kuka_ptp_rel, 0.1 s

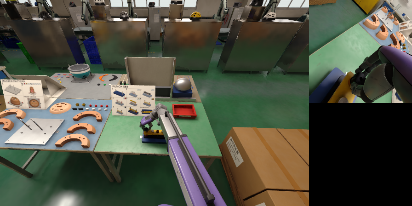R joints -23 82 163 37 -77 -87, 602 350 115, 1 -1 -100, -21 98 -1, 21, tips 16 30 122, 21 65 123, 4 66 122, -12 62 120, -27 63 108. Torso joints 706. Base. Camera 39 186 894, 74 13 -66, 17 -98 0

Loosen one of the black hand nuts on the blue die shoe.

PTP_REL {A1 -0.71, A2 0.23, A3 21.0, A4 -1.89, A5 -6.62, A6 -9.13}
GRIP(5.6)
